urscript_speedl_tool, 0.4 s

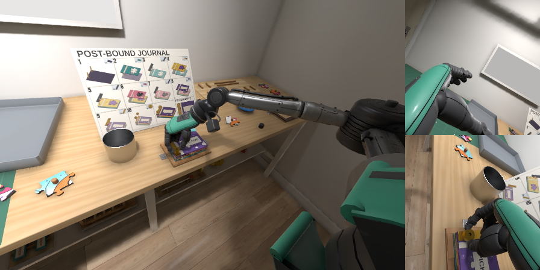R -29 386 371, 1 100 -1, -100 1 -2, 3, tips 5 34 124, 24 60 125, 6 45 69, -10 42 62, -21 40 56. L -470 154 -114, 17 14 98, 89 41 -21, 96, tips 15 12 123, 21 -106 124, 4 -106 125, -13 -107 122, -28 -104 102. Base. Head -37 29. Camera 440, 10 64 76, 99 -15 0

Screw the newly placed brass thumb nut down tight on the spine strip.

speedl(in_tool([0.000, 0.000, 0.000, 0.00, 0.00, 0.00]), a=5) # right
rq_move(255) # right
set_thumb([0.009, 0.003, -0.007]) # right
set_index([-0.008, -0.001, -0.003]) # right
set_middle([0.000, 0.000, 0.000]) # right
set_ring([0.000, 0.000, 0.000]) # right
set_little([0.000, 0.000, 0.000]) # right
speedl(in_tool([0.000, 0.000, 0.000, 0.00, 0.00, 0.00]), a=5) # left
rq_move(0) # left
set_thumb([0.000, 0.000, 0.000]) # left
set_index([0.000, 0.000, 0.000]) # left
set_middle([0.000, 0.000, 0.000]) # left
set_ring([0.000, 0.000, 0.000]) # left
set_little([0.000, 0.000, 0.000]) # left
set_base([0.000, 0.000, 0.000])
set_head([0.00, 0.00])
